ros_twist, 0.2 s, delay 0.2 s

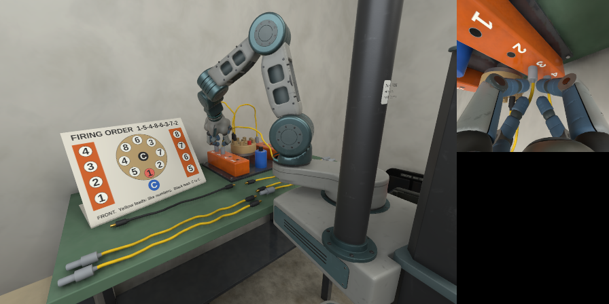R 589 187 151, 58 -30 -76, 80 37 47, 23, tips 0 -20 158, 21 0 157, 0 22 157, -23 0 157. Base. Camera -284 476 355, 90 -33 -27, -36 -93 -5

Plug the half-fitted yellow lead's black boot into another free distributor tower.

twist: {linear: {x: -0.185, y: -0.110, z: 0.030}, angular: {x: -0.15, y: 0.74, z: 0.70}}
gripper: {position: 0.022}
thumb: {thumb_x: 0.000, thumb_y: 0.000, thumb_z: 0.000}
index: {index_x: 0.000, index_y: 0.000, index_z: 0.000}
middle: {middle_x: 0.000, middle_y: 0.000, middle_z: 0.000}
ring: {ring_x: 0.005, ring_y: 0.000, ring_z: 0.000}
cmd_vel: {linear: {x: 0.000, y: 0.000}, angular: {z: 0.00}}
